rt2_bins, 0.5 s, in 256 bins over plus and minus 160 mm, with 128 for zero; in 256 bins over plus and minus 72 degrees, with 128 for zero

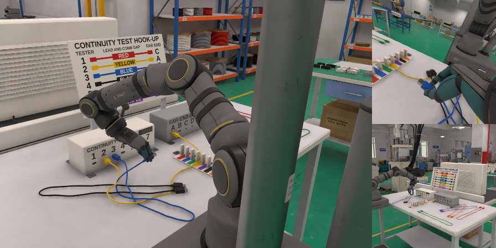R 458 -102 72, 1 -46 -89, -100 -1 0, 4, tips 15 27 104, 15 50 106, 6 38 52. Base. Camera -204 449 525, 63 -68 -37, -72 -69 3

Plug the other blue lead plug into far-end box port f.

0 128 129 128 128 128 128 255 129 128 128 128 128 128 128 128 128 128 127 128
